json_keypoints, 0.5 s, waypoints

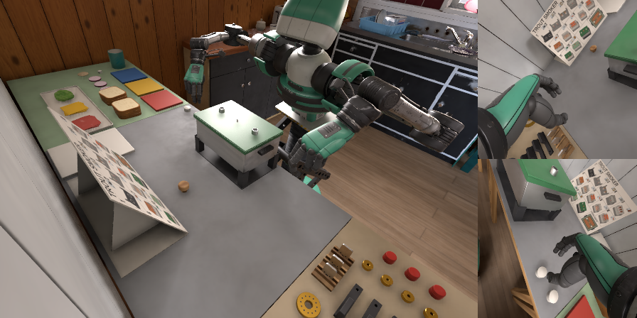R 437 -256 106, 0 1 -100, 66 75 1, 45, tips 15 17 124, 24 77 125, 6 77 125, -10 41 66, -22 39 59. L 484 403 231, 0 0 -100, -97 26 0, 45, tips 15 -17 124, 24 -77 125, 6 -76 126, -10 -40 66, -21 -39 60. Base. Camera 904 668 638, -47 -60 -65, -82 57 7
{"right": {"points": [437.6, -257.2, 226.3, 416.0, -280.6, 106.1, 458.8, -231.4, 106.5], "thumb": [14.9, 16.7, 124.4], "index": [23.8, 76.7, 125.1], "middle": [6.4, 77.0, 125.5], "ring": [-9.7, 40.6, 65.9], "little": [-21.7, 39.0, 59.5]}, "left": {"points": [483.6, 403.3, 351.4, 452.8, 411.3, 231.3, 515.1, 394.4, 231.5], "thumb": [15.0, -17.0, 124.3], "index": [23.7, -76.7, 125.4], "middle": [6.2, -76.5, 125.5], "ring": [-9.6, -40.0, 66.0], "little": [-21.4, -39.1, 59.6]}, "base": [0.0, 0.0, 0.000]}

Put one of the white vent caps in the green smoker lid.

{"right": {"points": [439.7, -269.2, 150.4, 418.2, -293.6, 30.3, 460.1, -243.6, 30.4], "thumb": [15.5, 16.7, 124.4], "index": [23.8, 76.8, 125.1], "middle": [6.5, 76.8, 125.5], "little": [-21.4, 39.3, 58.7]}, "left": {"points": [484.7, 405.0, 350.8, 453.8, 413.7, 230.8, 516.0, 396.9, 230.8], "thumb": [14.9, -17.3, 124.3], "index": [23.4, -77.2, 125.3], "middle": [6.2, -76.4, 125.6], "ring": [-9.6, -40.0, 66.2], "little": [-21.2, -39.3, 59.5]}}
